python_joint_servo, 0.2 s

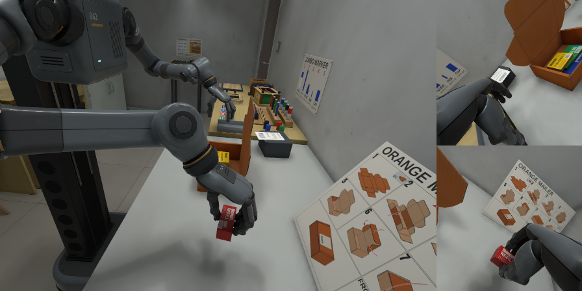R joints -5 66 -14 115 34 -56 46, 527 -403 916, 1 -1 -100, 99 -16 1, 25, tips 17 23 124, 25 65 125, 6 66 124, -14 65 121. L joints 7 53 -33 129 26 -66 37, 494 176 924, 0 0 -100, -95 31 0, 75, tips 16 -1 124, 28 -92 125, 6 -92 125, -17 -92 122. Torso joints 716. Base. Camera 485 -720 1249, 2 88 -47, 100 2 8
right.servo_j([-0.087, 1.148, -0.247, 2.010, 0.585, -0.976, 0.803])
right.gripper.move(0.025)
right.move_thumb(0.017, 0.023, 0.124)
right.move_index(0.025, 0.065, 0.125)
right.move_middle(0.006, 0.066, 0.124)
right.move_ring(-0.014, 0.065, 0.121)
left.servo_j([0.129, 0.918, -0.579, 2.249, 0.449, -1.161, 0.644])
left.gripper.move(0.075)
left.move_thumb(0.016, -0.001, 0.124)
left.move_index(0.028, -0.092, 0.125)
left.move_middle(0.006, -0.092, 0.125)
left.move_ring(-0.017, -0.092, 0.122)
torso.move(0.716)
base.move(0.000, 0.000, 0.000)

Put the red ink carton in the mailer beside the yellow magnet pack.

right.servo_j([-0.153, 1.120, -0.266, 2.158, 0.484, -1.040, 0.882])
right.gripper.move(0.011)
right.move_thumb(0.017, 0.035, 0.121)
right.move_index(0.024, 0.058, 0.123)
right.move_middle(0.006, 0.064, 0.124)
right.move_ring(-0.014, 0.063, 0.121)
left.gripper.move(0.074)
left.move_thumb(0.016, -0.002, 0.124)
left.move_middle(0.006, -0.091, 0.125)
left.move_ring(-0.016, -0.093, 0.122)
